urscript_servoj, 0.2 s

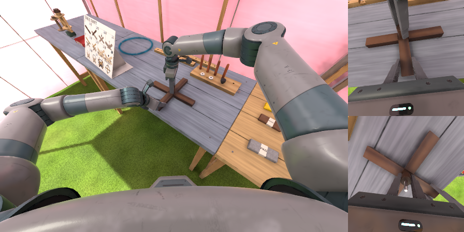R joints 93 10 -109 72 -81 73 163, 691 -16 43, 0 0 -100, -97 23 0, 33. L joints 64 39 -85 122 -144 63 51, 600 56 22, 51 -40 -76, -61 -79 0, 40. Torso joints 668. Base. Camera 127 -2 581, 56 -2 -83, -4 -100 0
servoj([1.6275, 0.1700, -1.9063, 1.2526, -1.4119, 1.2783, 2.8490]) # right
rq_move(190) # right
servoj([1.1095, 0.6888, -1.4763, 2.1363, -2.5058, 1.1031, 0.8878]) # left
rq_move(176) # left
set_torso([0.668])
set_base([0.000, 0.000, 0.0000])

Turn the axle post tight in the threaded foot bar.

servoj([1.6276, 0.1693, -1.9069, 1.2512, -1.4114, 1.2790, 2.8598]) # right
rq_move(209) # right
servoj([1.1102, 0.6891, -1.4766, 2.1363, -2.5039, 1.1029, 0.8866]) # left
rq_move(196) # left
